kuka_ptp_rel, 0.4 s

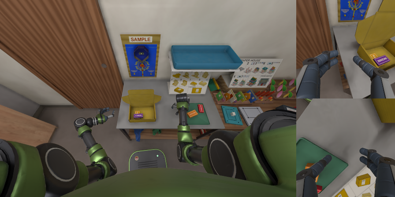R joints 10 1 100 -24 -107 -58, 479 -315 891, 29 10 -95, 67 68 28, 69, tips 0 -44 145, 12 42 147, -12 42 146. L joints 36 -5 96 67 -105 15, 502 277 952, 78 -38 -50, -43 -90 0, 36, tips 0 27 145, 12 -26 146, -12 -26 147. Torso joints 733. Base. Head -6 57. Camera 102 -7 1725, 54 -5 -84, -10 -99 0

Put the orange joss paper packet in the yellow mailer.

R: PTP_REL {A1 10.97, A2 4.99, A3 -7.38, A4 -0.31, A5 -0.39, A6 1.52}
